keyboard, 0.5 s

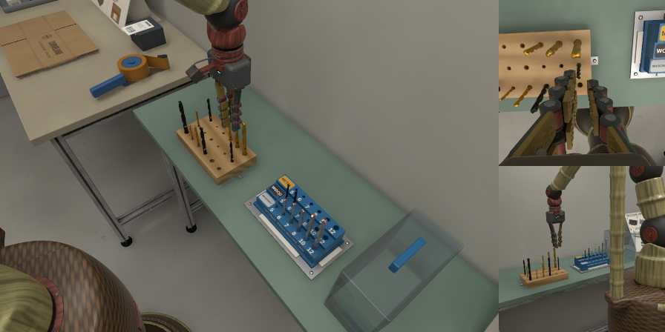R -45 529 579, 0 100 -1, 60 -1 -80, 13. Camera 1576, -1 77 64, 100 1 0

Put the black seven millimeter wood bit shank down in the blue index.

> a1 f61 w2
